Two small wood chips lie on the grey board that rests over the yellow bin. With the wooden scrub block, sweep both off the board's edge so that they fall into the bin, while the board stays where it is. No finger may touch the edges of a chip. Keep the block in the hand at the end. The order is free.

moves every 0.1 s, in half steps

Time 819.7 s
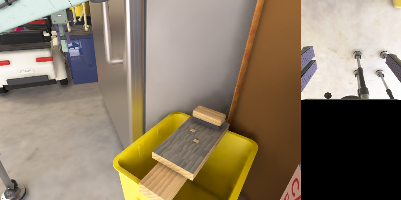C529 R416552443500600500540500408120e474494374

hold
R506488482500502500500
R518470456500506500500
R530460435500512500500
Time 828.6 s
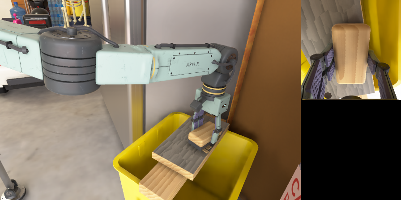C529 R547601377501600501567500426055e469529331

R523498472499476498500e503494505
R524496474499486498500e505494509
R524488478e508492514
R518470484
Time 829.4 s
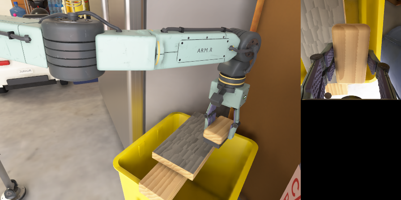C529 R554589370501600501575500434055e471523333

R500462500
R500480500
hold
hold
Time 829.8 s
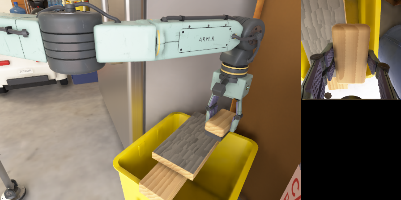C529 R554584370501600501575500434055e471521333

hold
hold
hold
hold
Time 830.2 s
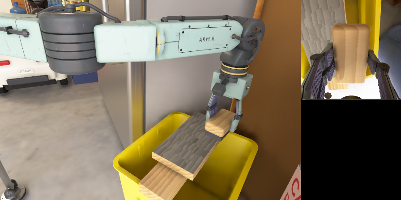C529 R554584370501600501575500434055e471521333

hold
hold
hold
hold
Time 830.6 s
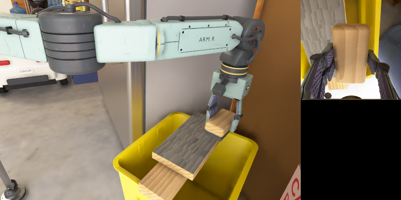C529 R554584370501600501575500434055e471521333

done
